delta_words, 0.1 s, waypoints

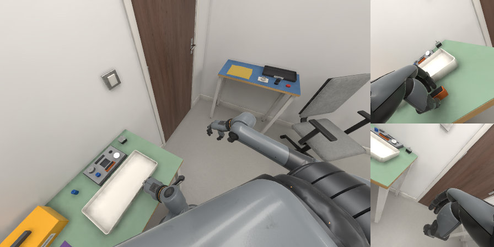R 171 606 401, 1 100 1, -74 0 68, 37, tips 17 20 123, 26 74 125, 6 74 125, -13 40 66. L -163 710 154, -18 98 9, 88 20 -44, 24, tips 17 -27 124, 25 -67 125, 6 -68 124, -13 -41 67. Base. Camera 739, 0 78 63, 100 0 0

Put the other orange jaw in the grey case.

R right 0 open 1t500500500i500500500m500500500r500500500 L down 2 close 11t500494500i500507500m500505500r500500500 B501500499
